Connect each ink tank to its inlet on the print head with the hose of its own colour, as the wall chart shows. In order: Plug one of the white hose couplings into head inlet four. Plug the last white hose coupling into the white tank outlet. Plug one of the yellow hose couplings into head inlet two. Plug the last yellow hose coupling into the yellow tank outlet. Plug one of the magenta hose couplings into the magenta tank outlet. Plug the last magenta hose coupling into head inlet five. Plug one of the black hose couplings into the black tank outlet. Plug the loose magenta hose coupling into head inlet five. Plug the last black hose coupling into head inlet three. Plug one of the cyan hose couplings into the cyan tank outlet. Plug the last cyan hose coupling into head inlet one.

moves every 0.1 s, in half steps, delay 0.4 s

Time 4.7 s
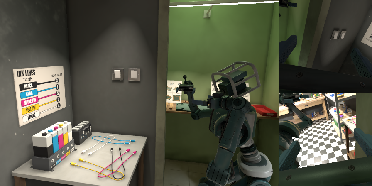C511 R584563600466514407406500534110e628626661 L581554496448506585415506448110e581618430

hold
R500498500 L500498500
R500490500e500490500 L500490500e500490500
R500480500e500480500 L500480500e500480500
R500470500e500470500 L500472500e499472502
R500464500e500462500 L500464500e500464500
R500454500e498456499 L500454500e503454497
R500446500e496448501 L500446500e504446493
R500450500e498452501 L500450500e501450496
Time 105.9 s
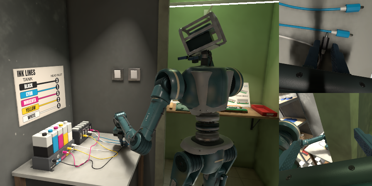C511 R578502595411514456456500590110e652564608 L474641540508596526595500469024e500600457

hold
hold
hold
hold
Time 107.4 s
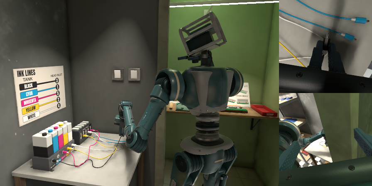C511 R578502595411514456456500590110e652564608 L467624543482596520598518499013e496601466

L446502520512436493500
L448502520512438493500
L443502523512438493500
L429502529510440495500
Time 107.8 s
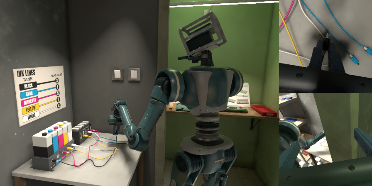C511 R578502595411514456456500590110e652564608 L455624547479596519588511545013e497605476

L412502537506440495500
L400502543501446498500
L397504547498452499500
L407516539498464501500
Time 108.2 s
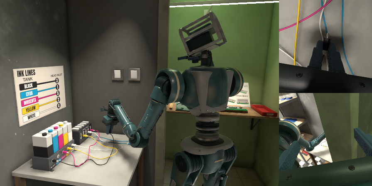C511 R578502595411514457456500590110e652564608 L442624552476596517559501581013e497606490

L424530530499476502500
L452534515499490502500
L475526505
L491514502
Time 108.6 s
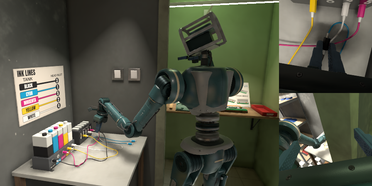C511 R578502595411514457456500590110e652564608 L422626561474596507526500596013e488598508

hold
L500502500500500500500
hold
L500500500
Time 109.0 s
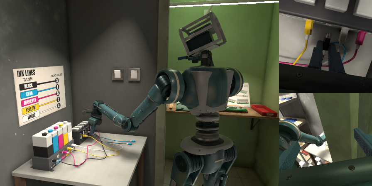C511 R578502595411514457456500590110e652564608 L415631563473596506522500598013e485595511

L496498499501500498500
L489498495499500496500
L485498494499500496500
L484498499499500496500
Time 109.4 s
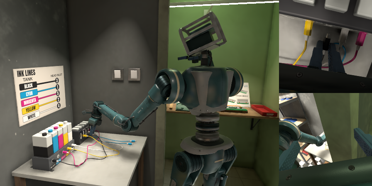C511 R578502595411514456456500590110e652564608 L415632563473596506522500598013e485595511

L484500504
L484500504
L485500502499500502500
L478500504
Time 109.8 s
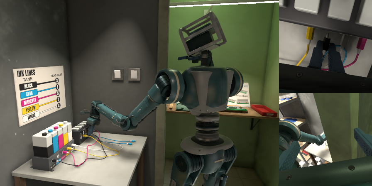C511 R578502595411514456456500590110e652564608 L412631563476597505522500598013e483593512

L475502505
L475502505
L476502503
L478502504
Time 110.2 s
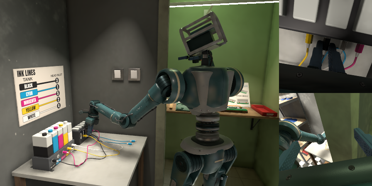C511 R578502595411514456456500590110e653564608 L410631563477597505522500598013e481590514

L480502503
L487502502
L492502500
L496502499
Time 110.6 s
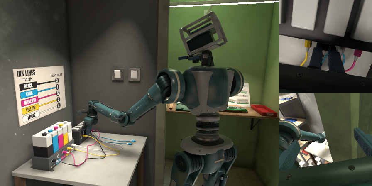C511 R579502595411514456456499590110e653565608 L409631564479598504521501598013e480588516

L498500499
L498500499
hold
hold
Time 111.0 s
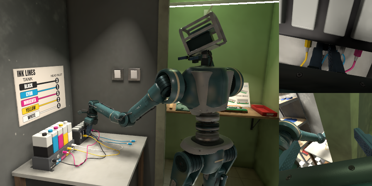C511 R578502595411514456456500590110e652564608 L409631564477597505522500598013e480590515

L499500498499500502511
hold
hold
hold
hold
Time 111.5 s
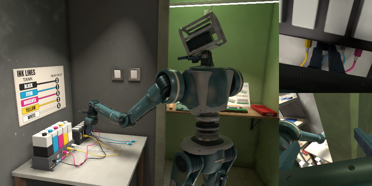C511 R578502595411514456456500590110e652564608 L409631563476597505522500598013e481590514

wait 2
L506490500504500501500
L515480498506504502500
L535468496508514502500
L553462491505526504500
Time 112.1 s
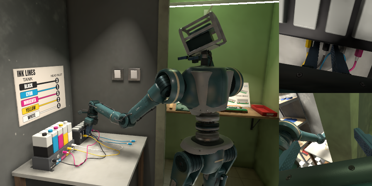C511 R578502595411514456456500590110e652564608 L409631563476597505522501598024e481590514

L570474489498542506500
L578492490492556506500
L584502491490564505500
L582502491488564507500
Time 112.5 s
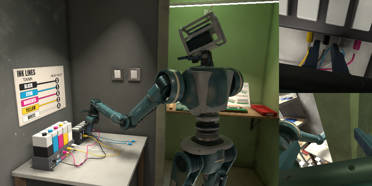C511 R578502595411514456456500590110e652564608 L414626563475596511528497596024e484596508

L582502491488564507500
L582502491489564507500
L580502490489564507500
L574502491487564509500
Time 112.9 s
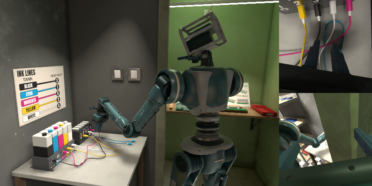C511 R578502595411514456456500590110e652564608 L429624561475595515560503580024e489601499

L562500493485564508500
L551500496486564504500
L545502495486564504500
L543502496486564504500
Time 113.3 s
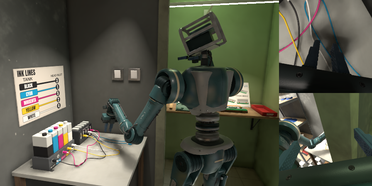C511 R578502595411514456456500590110e652564608 L448624559477595519591515539024e491603485

L543500496486564504500
L541498495488562505500
L543500496489562503500e484484485
L543500496491564503500e483484489
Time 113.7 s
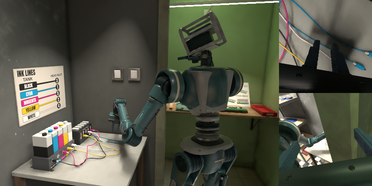C511 R578502595411514456456500590110e652564608 L459624557481596519597521491024e487600479

L543500496491564503500e481482488
L543500496491564503500e480482490
L543500496493564504500e481480492
L541502495493564504500e481482492
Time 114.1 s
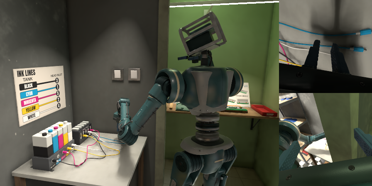C511 R578502595411514456456500590110e652565608 L468624557486597517582521446024e483596476

L543504496495564503500e483484495
L541504495495562503500e485486495
L537506496497556503500
L530506496498546501500
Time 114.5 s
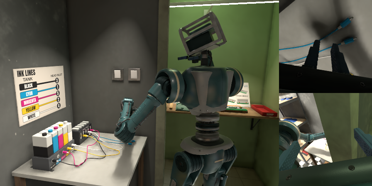C511 R578502595411514456456500590110e652564608 L477624556491598516547519414024e479592474

L523504499498532499500
L515502500500520500500
L506502500500510500500
hold
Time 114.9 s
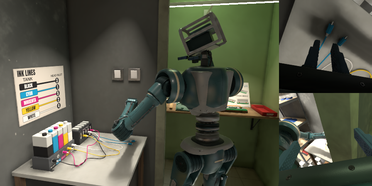C511 R578502595411514456456500590110e652564609 L485626555496599516505516401024e476589474

hold
L498504501499498498500
L495512503497498491500
L490522505491496483500
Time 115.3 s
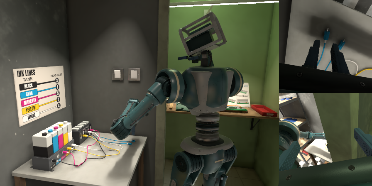C511 R578502595411514456456500590110e652565609 L488626554498599515492515402024e476588474

L488530507488496476500
L488540505485496473500
L492544506484496470500
L501542502487498473500
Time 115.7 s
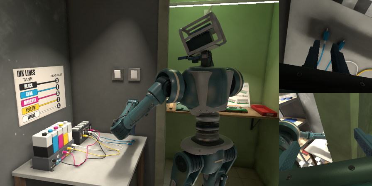C511 R578502595411514456456500590110e652565609 L487628555502599513493513401024e476589475

L508538500489500480500
L508528500495500490500
L506518502
L502510499500500500500
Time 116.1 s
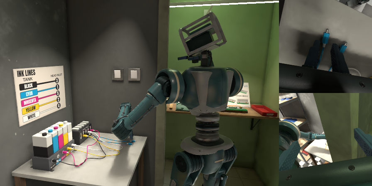C511 R578502595411514456456500590110e652565609 L485635556520598504498505400024e477590479

hold
hold
L500502500500500500477
hold
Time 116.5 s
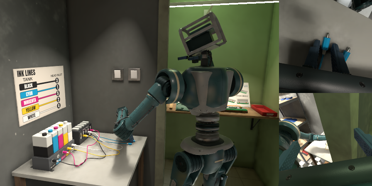C511 R578502595411514456456500590110e652564609 L486641556529596500498500400024e478593482

hold
hold
hold
hold
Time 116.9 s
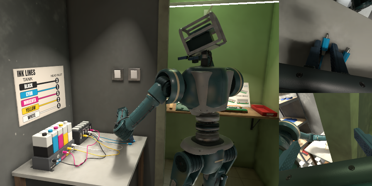C511 R578502595411514456456500590110e652565608 L486642556529596499498500400014e478593482

L500488500501498502500
L498472499504496507500
L495444496507492512500e492490483
L492422493510488515500e490484476
L482412484512474516500
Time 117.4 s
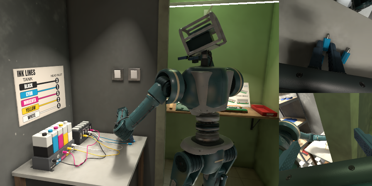C511 R578502595411514456456500590110e652565608 L486641556529596499498500400013e478592481

L470418474511460514500
L457448462509448505500
L447476455507440496500e517488430
L443492452505436489500e532502434
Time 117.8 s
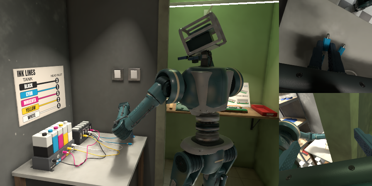C511 R578502595411514456456500590110e652564608 L485628555519598508506507400013e476589476

L442494449506434487500e538508440
L444494450506436487500e544514450
L442494449506436487500
L442496449505436485500
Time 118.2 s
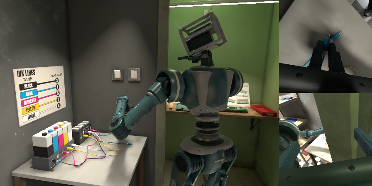C511 R578502595411514456456500590110e652564608 L476618547512597520544513411013e478586462

L442498449504436487500
L440500449500436492500
L439504446495438496500
L439506446494438498500
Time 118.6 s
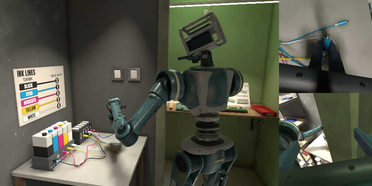C511 R578502595411514456456500590110e652564608 L464617536509595531581511442013e488589453

L437506446496438501500
L437506446498438501500
L439504444499436502500
L439504444503436503500e523520507
